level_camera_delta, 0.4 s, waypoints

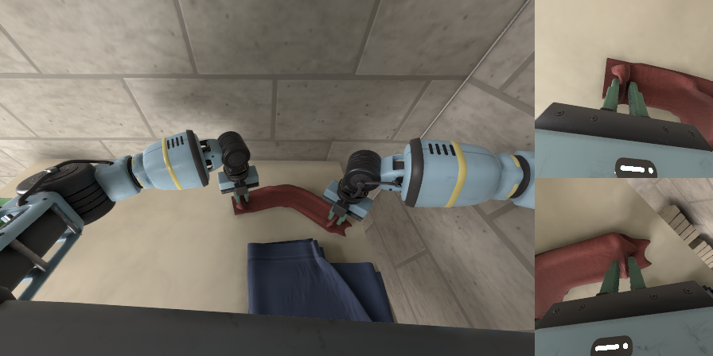R 211 492 269, 0 100 -1, 76 -1 -65, 17. L -84 492 342, 0 100 1, 96 0 27, 17. Base. Head 3 49. Camera 519, 0 75 66, 100 0 0

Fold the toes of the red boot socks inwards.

R508498494500500500515 L490498497500500500515 B500500500 E500500
